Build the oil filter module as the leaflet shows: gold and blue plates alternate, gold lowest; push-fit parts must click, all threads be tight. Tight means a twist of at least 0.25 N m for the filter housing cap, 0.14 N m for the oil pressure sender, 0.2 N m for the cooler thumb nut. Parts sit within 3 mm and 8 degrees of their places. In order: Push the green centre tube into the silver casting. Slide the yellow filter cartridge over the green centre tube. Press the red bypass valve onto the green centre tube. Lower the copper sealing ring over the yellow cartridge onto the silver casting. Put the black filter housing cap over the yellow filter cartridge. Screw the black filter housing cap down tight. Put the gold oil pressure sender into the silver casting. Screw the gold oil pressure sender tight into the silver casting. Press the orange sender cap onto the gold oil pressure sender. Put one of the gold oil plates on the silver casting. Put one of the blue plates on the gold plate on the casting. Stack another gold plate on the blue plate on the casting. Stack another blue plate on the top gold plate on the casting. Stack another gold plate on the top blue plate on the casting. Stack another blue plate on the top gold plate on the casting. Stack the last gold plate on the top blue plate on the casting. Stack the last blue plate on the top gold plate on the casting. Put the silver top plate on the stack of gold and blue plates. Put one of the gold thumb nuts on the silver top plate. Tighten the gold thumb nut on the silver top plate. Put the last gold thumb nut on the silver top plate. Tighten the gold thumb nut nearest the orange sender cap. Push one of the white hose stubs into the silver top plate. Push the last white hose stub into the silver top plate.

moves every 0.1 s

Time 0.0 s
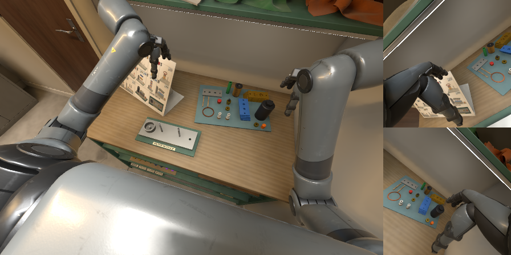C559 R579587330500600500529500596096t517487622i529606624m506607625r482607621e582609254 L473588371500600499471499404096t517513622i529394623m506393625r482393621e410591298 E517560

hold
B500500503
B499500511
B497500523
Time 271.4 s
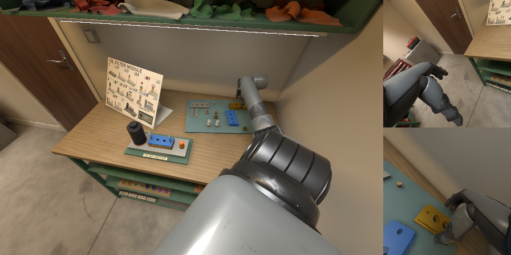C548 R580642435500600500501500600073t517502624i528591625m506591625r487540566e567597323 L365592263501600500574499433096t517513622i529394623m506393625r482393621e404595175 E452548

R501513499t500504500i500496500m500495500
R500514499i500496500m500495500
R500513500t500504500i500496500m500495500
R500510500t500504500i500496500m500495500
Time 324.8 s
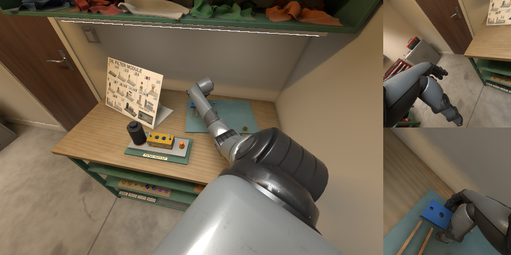C548 R516648437500600500502500600062t517507624i527586625m506585624r487540567e535605325 L365592263501600500574499433096t517513622i529394623m506393625r482393621e404595175 E452548

Rt500504500i500496500m500495500
Rt500504500i500495500m500500499
Rt500504500
Rt500504500i500495500m500501500
Rt501500500i500499500
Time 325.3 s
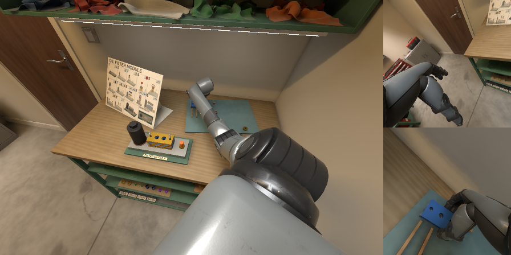C548 R516648437500600500503500600052t517513624i527581625m506582624r487540567e535605325 L365592263501600500574499433096t517513622i529394623m506393625r482393621e404595175 E452548

Rt501508499i500496499m500495499r500500499
Rt501517498i499491499m500491499r500500497
Rt501523496i499488499m500489498
Ri499488499r500500497
Rt502524495i499486498m500488497r500500497
Rr500500497
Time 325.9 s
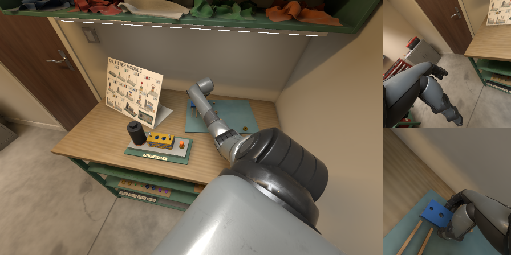C548 R516648437500600500503500600049t516515623i527580625m506581624r487540563e535605325 L365592263501600500574499433096t517513622i529394623m506393625r482393621e404595175 E452548

Rr500500497
Rr500500497
hold
Rm500488498r500501498
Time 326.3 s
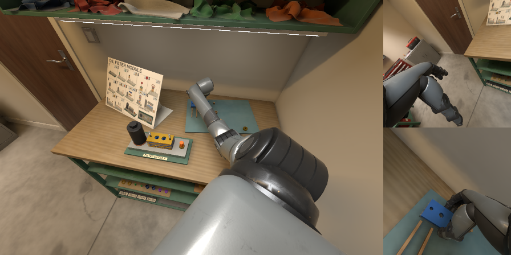C548 R516648437500600500502500600048t516515623i527580625m506580624r487540559e535605325 L365592263501600500574499433096t517513622i529394623m506393625r482393621e404595175 E452548

R500497499
R500491499
R496484493r500501499
R489479482501501500500
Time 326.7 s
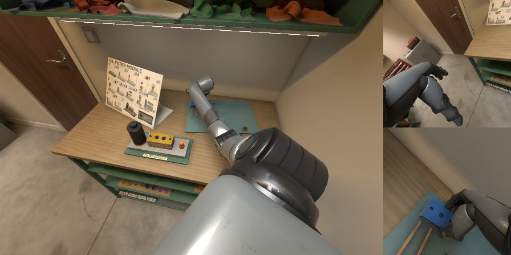C548 R515644436500600500502500600048t516515623i527580625m506580624r487541558e536606325 L365592263501600500574499433096t517513622i529394623m506393625r482393621e404595175 E452548

R482478471500502500500
R477479463500503500500
R474482458500503500500
R473485456499503500500
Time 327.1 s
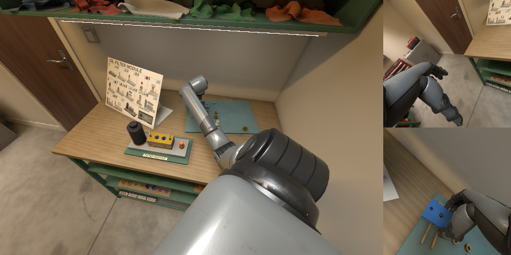C548 R506636421500600501506499600048t516515623i527579625m506580624r487542557e535613315 L365592263501600500574499433096t517513622i529394623m506393625r482393621e404595175 E452548

R473486456499502500500e495512478
R473486456499502499500e495511479
R473486456499503500500
R472486456499503500500
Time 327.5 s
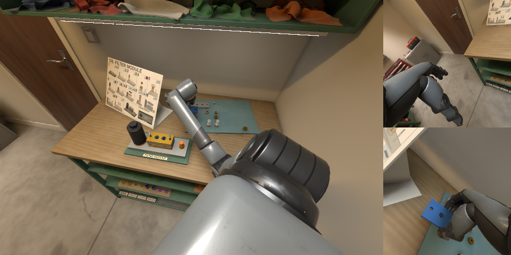C548 R496631404500600501509499600048t516515623i527579625m506580624r487542557e532618305 L365592263501600500574499433096t517513622i529394623m506393625r482393621e404595175 E452548

R472486456499503500500e495505485
R472486456499503500500e501503490
R472486456499502500500e502502495
R473487456499502499500e500501497
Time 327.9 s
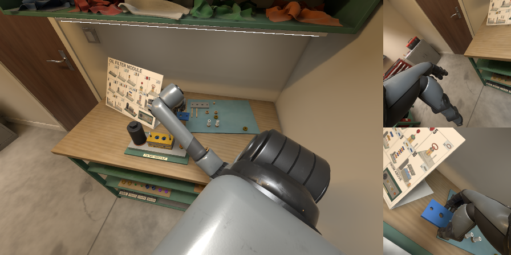C548 R482624383500600501514499599048t516515623i527579625m506580624r487542557e531620300 L365592263501600500574499433096t517513622i529394623m506393625r482393621e404595175 E452548

R473487456499503499500e494501497
R472487456499503500500e494500500
R473489458499502500500e492500500
R476493463499502500500e488500496
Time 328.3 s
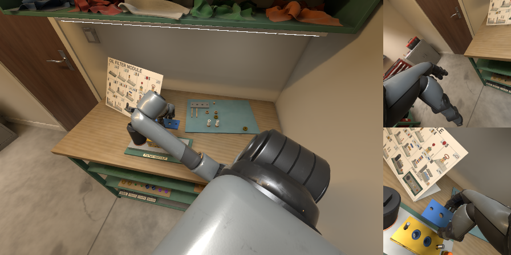C548 R471619365500600501518499598048t516515623i527579625m506580624r487542557e529620299 L365592263501600500574499433096t517513622i529394623m506393625r482393621e405595175 E452548

R481498471499502500500
R488504482
R494507490500501500500
R498505497
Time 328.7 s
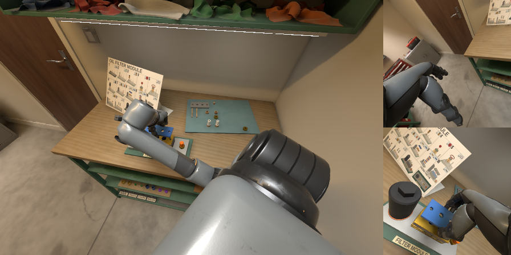C548 R465620356500600501521499598048t516515623i527579625m506580624r487542557e526621296 L365592263501600500574499433096t517513622i529394623m506393625r482393621e405595175 E452548

R500502500499500500500
hold
hold
hold
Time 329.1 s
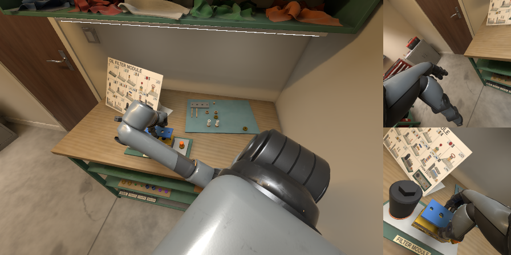C548 R465621355500600500521500598048t516515623i527579625m506580624r487542557e526621296 L365592263501600500574499433096t517513622i529394623m506393625r482393621e405595175 E452548

R499504500
R499507500
R500507500
R500504500
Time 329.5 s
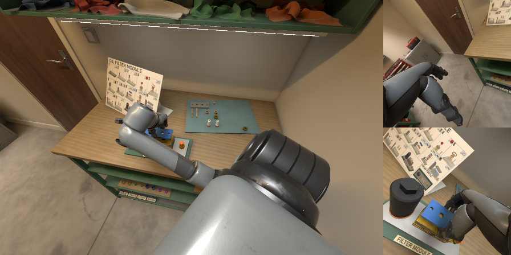C548 R465623356500600500521500598048t516515623i527579625m506580624r487542557e527621295 L365592263501600500574499433096t517513622i529394623m506393625r482393621e405595175 E452548

R500502500
R501501501
R501501500
R501500499
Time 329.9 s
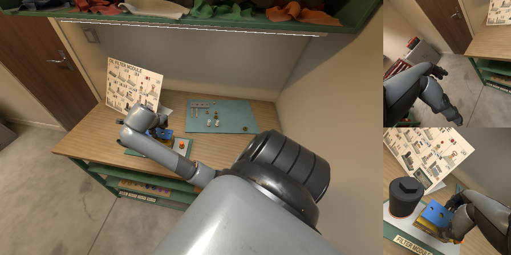C548 R465624356500600500521500598048t516515623i527579625m506580624r487542557e527622295 L365592263501600500574499433096t517513622i529394623m506393625r482393621e405595175 E452548

R500500498
hold
R499500499
R498500500
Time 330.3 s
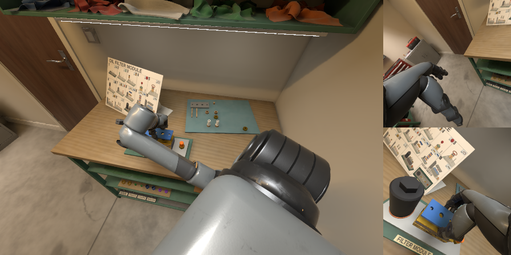C548 R464624355500600500521500598048t516515623i527580625m506580624r487542557e527622294 L365592263501600500574499433096t517513622i529394623m506393625r482393621e404595175 E452548

R499500500
R501500500
R501501500
R501501500
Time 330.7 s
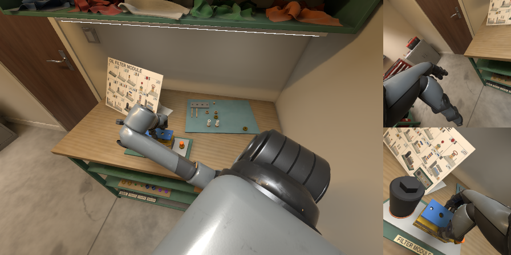C548 R464625356500600500521500598048t516515623i527580625m506580624r487542557e527622294 L365592263501600500574499433096t517513622i529394623m506393625r482393621e405595175 E452548

R501501499
hold
hold
R500504500
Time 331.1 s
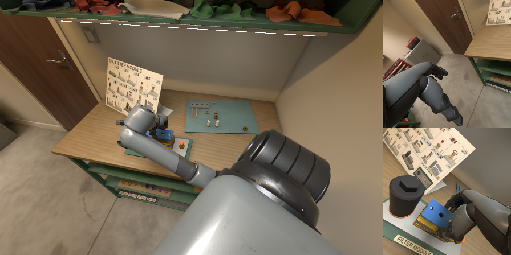C548 R465625356500600500521500598048t517515623i527580625m506580624r487542557e528622294 L365592263501600500574499433096t517513622i529394623m506393625r482393621e405595175 E452548

R500509500
R500513500
R500514500
R500511500
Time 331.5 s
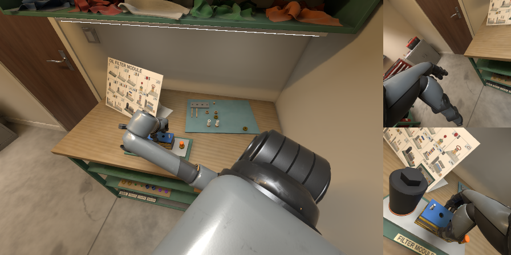C548 R465631356500600500521500598048t516515623i527580625m506580625r487542557e530622292 L365592263501600500574499433096t517513622i529394623m506393625r482393621e404595175 E452548

R500507499
hold
hold
R500500500
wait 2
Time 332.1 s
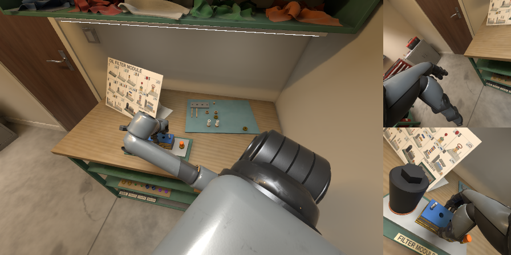C548 R465632356500600500521500598048t516515623i527580625m506580624r487542557e530622292 L365592263501600500574499433096t517513622i529394623m506393625r482393621e404595175 E452548

hold
hold
R500500500
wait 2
Rt501512499i500493500m500494499
R500498500t500501500i500499500m500499500
R500493500t500499500i500501500m500501500
R501488501t500499500i500502500m500502500
R504484506500499500500t500499500i500502500m500502500
